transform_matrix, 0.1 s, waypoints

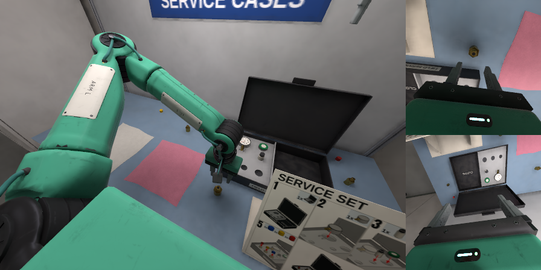R 615 -154 555, 0 0 -100, 0 100 0, 110. L 396 91 111, 1 0 -100, 5 100 0, 53. Base. Head 26 43. Camera 130 36 569, 66 32 -69, 43 -90 0
right matrix: -1.000 0.000 -0.002 0.615 0.000 1.000 0.000 -0.154 0.002 0.000 -1.000 0.555; gripper: 0.110
left matrix: -0.999 0.052 0.013 0.396 0.052 0.999 0.000 0.091 -0.013 0.000 -1.000 0.111; gripper: 0.053
base: 0.000 0.000 0.000
head: 0.449 0.751

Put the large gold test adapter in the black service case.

right matrix: -1.000 0.000 -0.001 0.615 0.000 1.000 0.000 -0.154 0.001 0.000 -1.000 0.555
left matrix: -0.999 0.053 0.008 0.386 0.053 0.999 0.001 0.092 -0.007 0.001 -1.000 0.110
base: 0.000 -0.001 0.000
head: 0.449 0.753
